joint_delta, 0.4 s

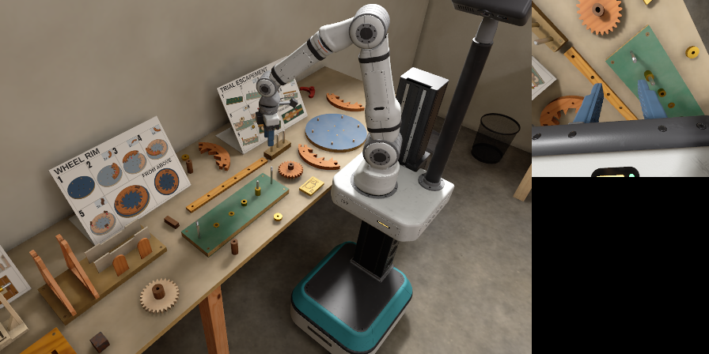R joints 68 10 124 0 46 -34, 212 -367 200, 0 1 -100, 56 83 0, 44. Torso joints 563. Base. Camera 1116 443 1113, -55 -50 -67, -67 74 0

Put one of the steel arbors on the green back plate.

R624587451496461473489 B500500500
